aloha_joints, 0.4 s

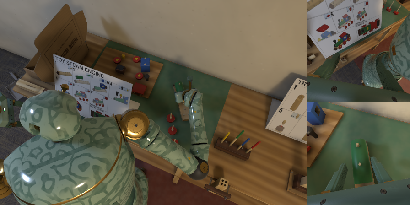R joints -46 28 65 129 -130 72 -30, 269 -554 70, 63 -11 -76, -18 -98 0, 55. L joints 77 69 -57 134 -86 76 -56, 369 143 219, -5 -71 -70, -100 7 0, 84. Torso joints 242. Base. Camera -233 -185 1131, 42 -18 -89, -40 -91 -1
[1.351, 1.212, -0.987, 2.338, -1.502, 1.330, -0.982, 0.76, -0.809, 0.484, 1.129, 2.251, -2.270, 1.248, -0.531, 0.50, 0.242, 0.000, 0.000, 0.000]

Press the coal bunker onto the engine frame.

[1.351, 1.212, -0.987, 2.338, -1.502, 1.330, -0.983, 0.76, -0.797, 0.639, 1.115, 2.291, -2.156, 1.279, -0.607, 0.50, 0.242, 0.000, 0.000, 0.000]
